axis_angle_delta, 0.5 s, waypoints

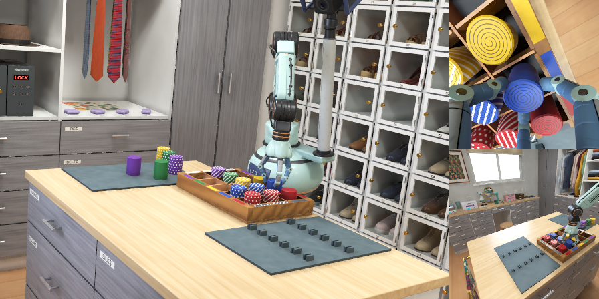R 338 409 87, 1 -1 -100, -49 87 -1, 47, tips 0 -32 146, 27 16 146, -27 15 146. Base. Camera 1680 1922 601, -58 -79 -20, -81 57 10

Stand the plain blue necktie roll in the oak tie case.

position: 0.0 0.0 -1.3; rotation: 0.34 -0.92 0.18 0.2; gripper: 5.5; thumb: 0.0 -0.4 0.0; index: 0.4 0.2 0.0; middle: -0.4 0.2 0.0
base: 0.0 0.0 0.0
